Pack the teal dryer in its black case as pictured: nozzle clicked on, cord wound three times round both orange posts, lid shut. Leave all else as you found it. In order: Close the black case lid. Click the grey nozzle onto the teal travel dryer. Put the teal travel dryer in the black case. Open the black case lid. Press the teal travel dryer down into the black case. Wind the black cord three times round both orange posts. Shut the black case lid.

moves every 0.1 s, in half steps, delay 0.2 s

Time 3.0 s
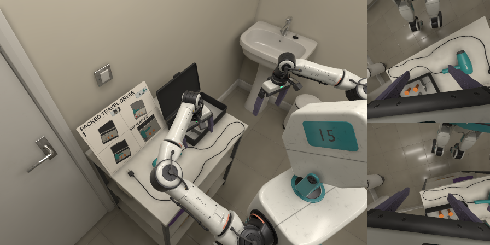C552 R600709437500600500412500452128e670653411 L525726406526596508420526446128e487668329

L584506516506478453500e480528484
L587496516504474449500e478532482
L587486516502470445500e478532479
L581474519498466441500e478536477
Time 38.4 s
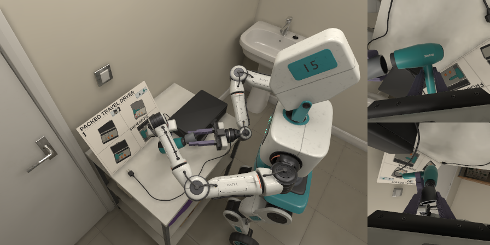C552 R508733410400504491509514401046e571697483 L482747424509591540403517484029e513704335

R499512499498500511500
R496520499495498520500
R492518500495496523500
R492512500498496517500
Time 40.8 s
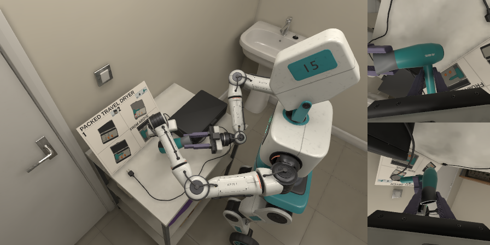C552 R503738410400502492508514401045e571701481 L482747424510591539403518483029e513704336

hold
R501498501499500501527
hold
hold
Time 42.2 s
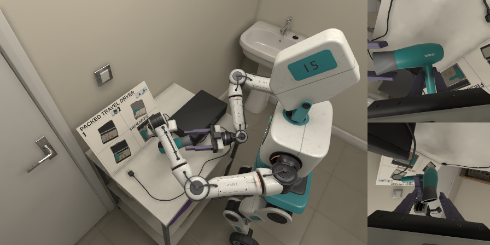C552 R505737410400502492508513401072e571701482 L482748424509591540403517484029e513705335

R550488505499502499500
R551490510498504496500 L500500497499502501500
R545494520497508492500e503500511 L500504494496508504500
R534498531492514485500e506504514 L500508489495512509500
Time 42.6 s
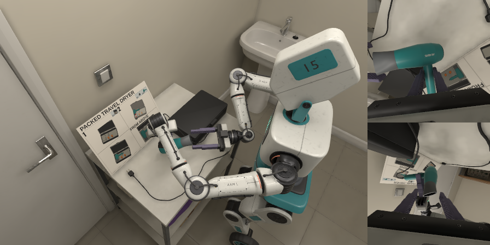C552 R516735411400504494507512401072e571701483 L482748424509592539402516485029e513704335

R524504542489518479500e509504522 L500512486493518516500
R520510546489520476500e511506524 L498516482494524519500
R519510548489520476500e512506525 L498518479491526519500
R520510549489520476500e514506524 L498518479491526519500
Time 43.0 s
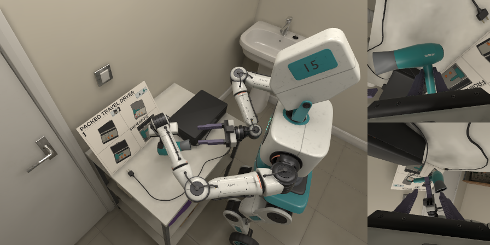C552 R521736421402520506495504400072e573701487 L481751421503594534400503500029e514705333

R520510549488520475500 L498516479492526520500
R520510549488520475500 L497516480492526520500
R523510546488520475500 L497518480489526520500
R524514544488522475500e512506517 L497518480489526520500e504496481
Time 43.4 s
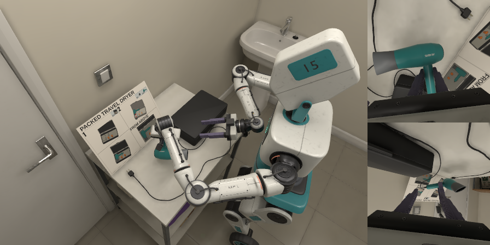C552 R525738430408537516482499402072e577703493 L481755417495596529402490517029e514705330

R530518539489520476500e507490512 L497516480492526520500e505496477
R534520534489520476500e506480511 L497516480492526520500
R538524533489520473500e507482512 L497518480491526522500
R539526531489520473500e507482510 L498518482489526520500
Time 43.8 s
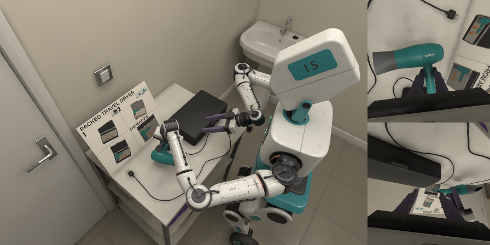C552 R533742439422557526465494406072e579702497 L480760412484596525412475540029e515705326

R542526528488520475500e509480511 L498514482491524519500
R543526527488520475500e510480515 L498512484492522517500
R542526528489520473500e513478518 L498508487496516513500e503500491
R540528527489520473500e516478521 L500506494496510507500
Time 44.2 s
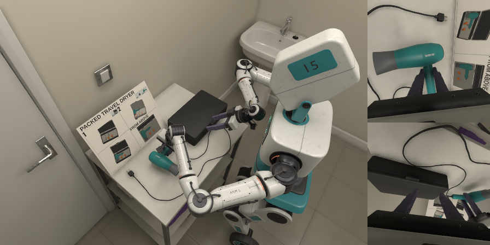C552 R541747445437571530452495412072e582698500 L479763409476594523423467555029e516706321

R539526526489520476500e518478522 L500502497
R536522523489518479500e519480521 L501498499499502501500
R529516516494512483500e515482517
R519508509497508489500e507486507
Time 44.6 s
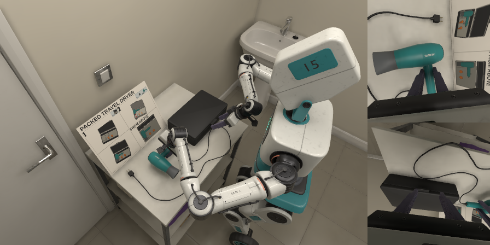C552 R549753451455584532439497421072e586693504 L479764408474594523427465559029e517706320

R507504504497504494500e506490505
R501502501e503496500
hold
hold
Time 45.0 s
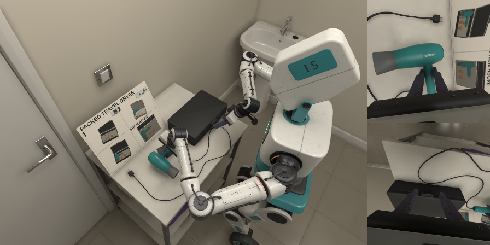C552 R552754452461586531436499423072e587691506 L479764408474594523427465559029e517706320

hold
hold
R501498501
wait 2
R497504503503500503500
R492508506506500505500e496486496
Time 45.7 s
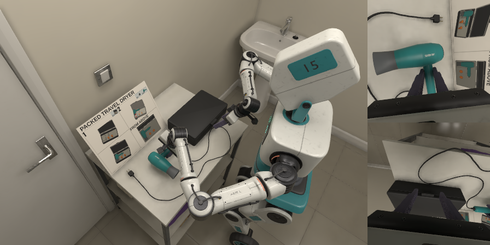C552 R552754452461586531436499423072e587691506 L479764408474594523427465559029e517706320

R486514509510500510500e490474488
R482518513512500514500e488472483
R479520516512500514500e488476483
R481518515512500514500e485488481
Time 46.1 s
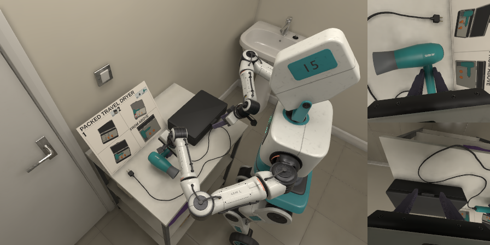C552 R549756454456582536436500423072e585687503 L479764408474594523427465559029e517706320

R486514512509500511500
R490510507507500507500
R496504504 L500496500
R497500503501500501500
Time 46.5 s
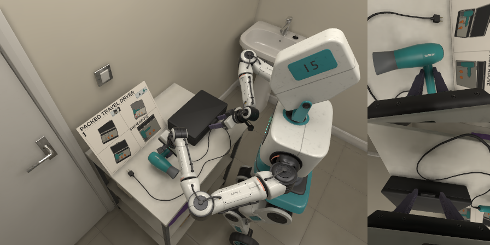C552 R546760457449575542437500423072e583686500 L479764408474594523427465559029e517706320

hold
R497500503500500500474
hold
L500498500499500501500
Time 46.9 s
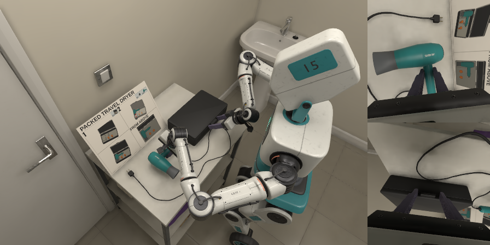C552 R546760457448574542437500422072e583687500 L479764408474594523427465559029e517706320

hold
hold
hold
hold
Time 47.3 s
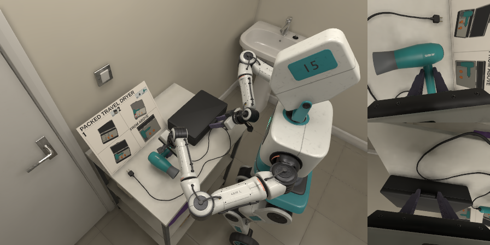C552 R546760457449574543437501422050e583687500 L479764408473594523427465559029e517706320

hold
R496484502
R492468503497500500500
R488442507496502499500
R482422513494502497500
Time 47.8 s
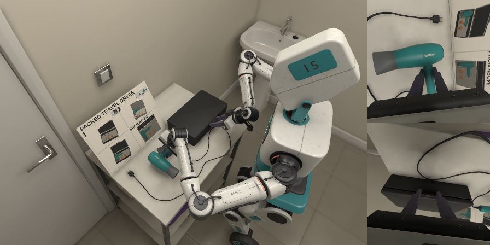C552 R545758457449575542437500422050e584685501 L479764408473594523427465559029e517706320

R477414519496500496500e540450524
R470412524496500496500e542452523
R466414528494500495500e542462523
R460418534493500496500e540472521
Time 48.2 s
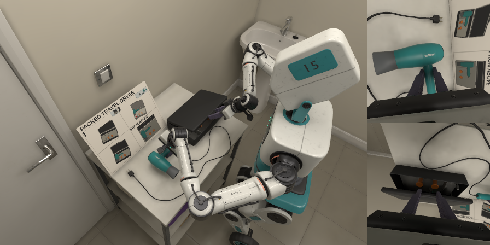C552 R541740460453579539436500423050e592675506 L479764408473594523427465559029e517706320

R455422537494500495500e532478516
R450428541494500495500e523484511
R446436546494500495500e516486507
R444442549494500495500
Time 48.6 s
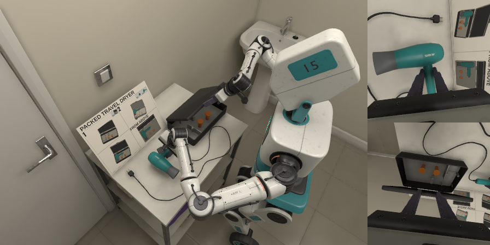C552 R531722469458584534437500423050e599670510 L479764408473594523427465559029e517706320

R438450552496500496500
R435458554496500496500
R434466556496500496500
R433474557494500495500
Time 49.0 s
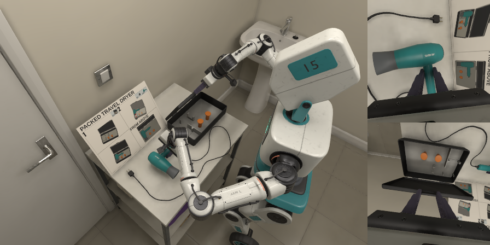C552 R517712480463588530437500423050e598669509 L479764408473594523427465559029e517706320

R431482559494500495500
R433490557496500496500e469500471
R442496550497500497500e472500471
R453500541499502499500
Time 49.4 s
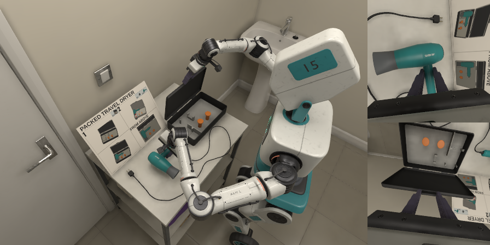C552 R504709491468591526437500423050e592669503 L479764408473594523427465559029e517706320

R461502532500500500500
R470502526500500500500
R481500518
R488498510499500501500
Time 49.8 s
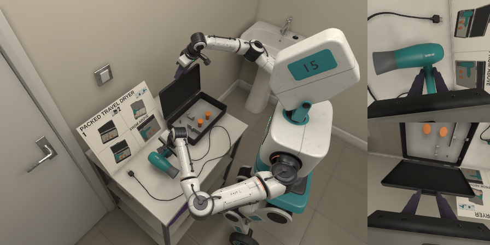C552 R495711499470592524436500423050e586671497 L479764408473594523427465559029e517706320

R493496504
R497496500
hold
hold
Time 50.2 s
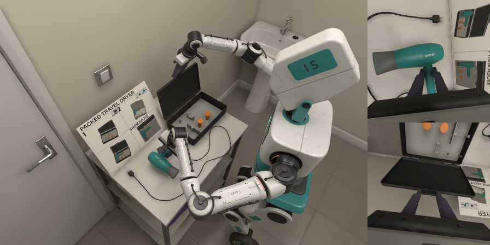C552 R493711500470592524436499423050e584671496 L479764408473594523427465559029e517706320

R500496500501500501518
hold
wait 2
R501498499
hold
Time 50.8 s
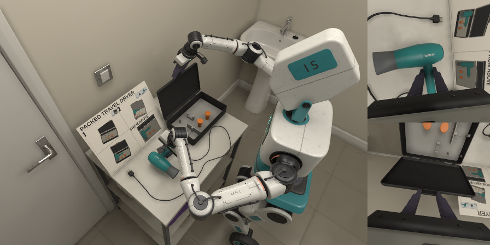C552 R493710500470592524436499423068e584671496 L479764408473594523427465559029e517706320

hold
hold
R500496500
R500490500
R503480491500496500500
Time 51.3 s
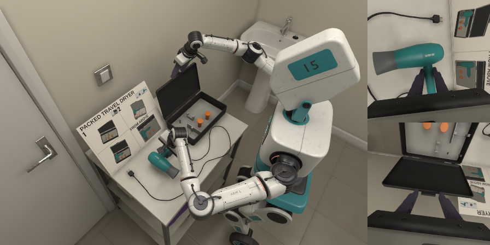C552 R493710500470592524436500423068e584671496 L479764408473594523427465559029e517706320

R509472481500490500500
R522474465500482500500
R538482448500474500500
R547492435500468500500e539492540
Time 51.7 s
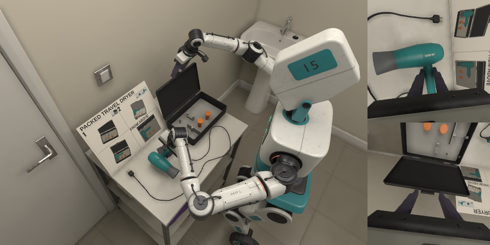C552 R495706497468592523440500420068e586669497 L479764408473594523427465559029e517706320

R552498430499466501500
R547506429499466501500
R540518431499466499500
R535526431499464499476
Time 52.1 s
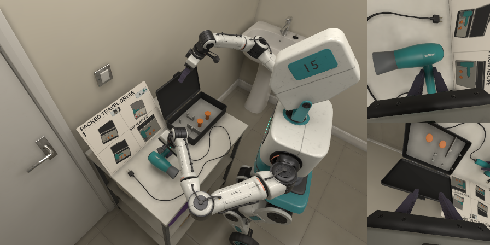C552 R506705481462591514464499407068e594669505 L479764408473594523427465559029e517706320

R532532431500464500500
R530536433500466500500
R530536433500466500500
R530536433499464499500e505516510
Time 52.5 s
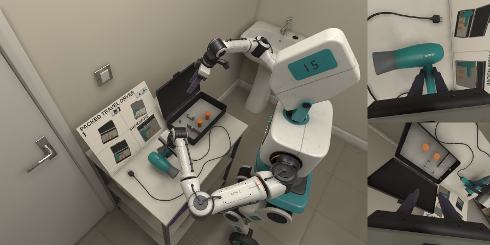C552 R513711466459591504490500401044e596673509 L479764408473594523427465559029e517706320

R532534434499464499500
R532534434500466500500
R530536433499466501500
R530536433499464501500
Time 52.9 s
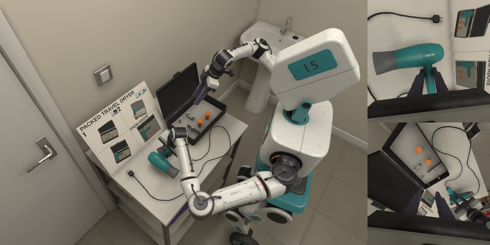C552 R519719452460591493516500401044e596676510 L479764408473594523427465559029e517706320

R532536434500464500500
R532534434500466500500
R532536434500466500500
R529542442500466500500e487518493
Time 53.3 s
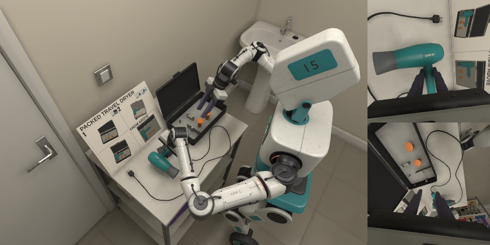C552 R525726439462591484539500408044e593681509 L479764408473594523427465559029e517706320

R523550455500468500500
R516556471499470501500
R508564486499474501500
R504558496500480500500
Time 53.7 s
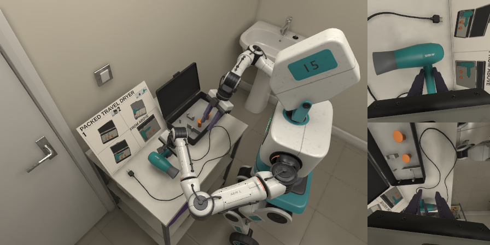C552 R531737427467591474562501422044e591687509 L479764408473594523427465559029e517706320

R501542499500486500500
R500524500500492500500
hold
hold
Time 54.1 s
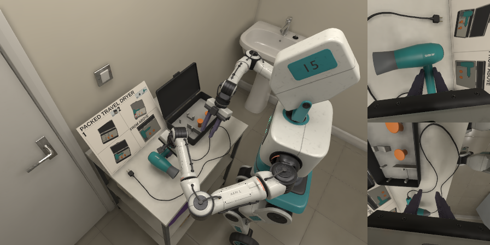C552 R532747426470591471571501430044e591694510 L479764408473594523427465559029e517706320

R500498500500500500500
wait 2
R500510494503502497492
R498520487505502494500
R495534476508504491500
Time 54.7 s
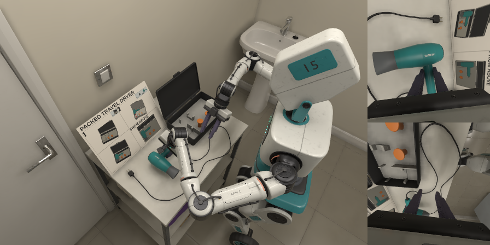C552 R531747426470591471571501430044e590694509 L479764408473594523427465559029e517706320

R492546471511508485500
R492552465512510484500
R493552463514508485500e451500435
R493550466514508485500
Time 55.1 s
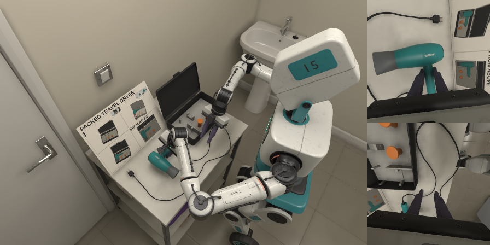C552 R530756421477595478568499427036e581695499 L479764408473594523427465559029e517706320

R492548465514508485500
R493550466514508485500
R493548469512508487500
R495542479508506491500
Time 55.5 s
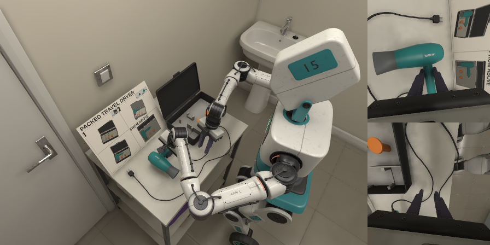C552 R528768412490599491563500422036e572697484 L479764408473594523427465559029e517706320

R498536487504502496492
R498524493501502499500
R500516497
R500508500
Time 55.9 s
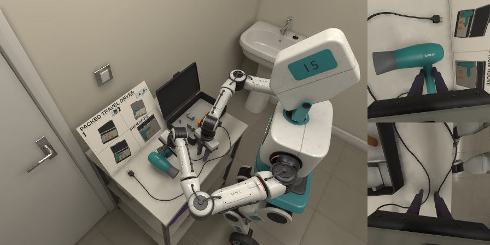C552 R527776409494600495561500421036e569701476 L479764408473594523427465559029e517706320

hold
hold
R500500500500498500472
hold
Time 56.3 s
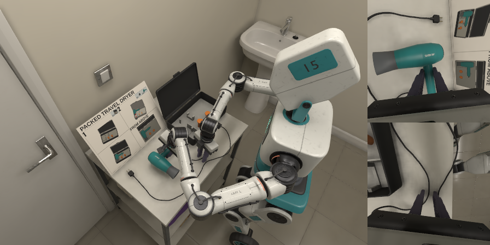C552 R527777409494600496560500420018e569701476 L479764408473594523427465559029e517706320

R501500499500500500500
hold
hold
hold
R500492500 L500490500
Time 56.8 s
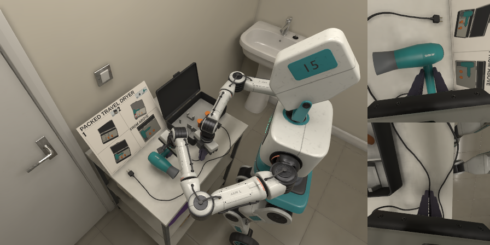C552 R527777409494600496561500421004e569701476 L479764408473594523427465559029e517706320

R501482501 L501482501
R503466503 L503470506
R504454504 L504460507
R503448506e503466506 L503452508e497488506
R503446506 L503450508e496482510
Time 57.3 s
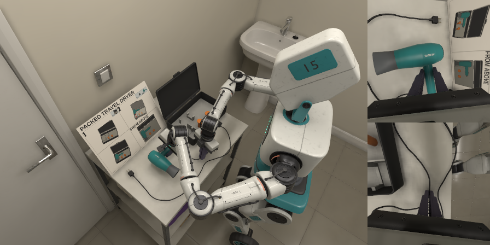C552 R528770409494600495561500421004e569698477 L480758409473594523427465559029e516704321

R503444503 L503452508500500500500e496478510
R504444504 L505452510e496478510
R509448511 L506456517e494478519
R511448521500504500500 L511458529
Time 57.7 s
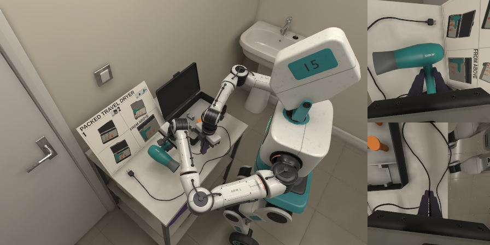C552 R528760410494600496561500421004e570691478 L480749410473594523427465559029e515700323

R521454542500508500500 L517466543
R529460563501512499500 L522474556
R535466577500514497500 L523478566
R540470584500514497500 L526480568
